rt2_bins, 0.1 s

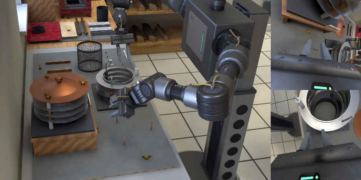R 422 -196 157, -3 46 -89, 100 6 0, 34. L 555 224 138, 47 -52 -71, -14 -84 52, 30. Base. Camera 770 1452 1019, -21 -82 -53, -97 22 3

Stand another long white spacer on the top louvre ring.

0 132 114 122 125 128 108 175 128 128 128 128 128 128 186 128 128 128
